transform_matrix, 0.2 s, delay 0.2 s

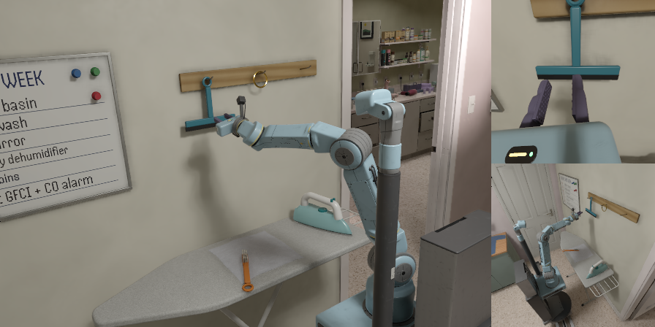R 617 252 1433, 97 7 23, 3 -98 17, 33. Camera -638 924 1688, 82 -49 -30, -53 -85 -7
matrix: -0.242 0.025 0.970 0.617 0.164 -0.984 0.067 0.252 0.956 0.175 0.234 1.433; gripper: 0.033

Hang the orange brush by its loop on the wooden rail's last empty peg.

matrix: -0.126 0.151 0.981 0.578 0.392 -0.901 0.189 0.267 0.911 0.408 0.054 1.366
